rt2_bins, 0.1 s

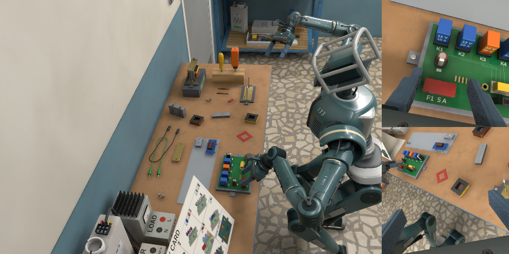R 331 -383 302, 42 67 -62, 62 -71 -34, 110. L 426 241 60, 65 0 -76, 0 -100 0, 60. Base. Camera 301 1310 1357, 22 -71 -67, -97 -20 -11

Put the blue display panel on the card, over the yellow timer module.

0 128 128 128 128 128 128 0 137 117 133 128 129 128 95 128 128 128
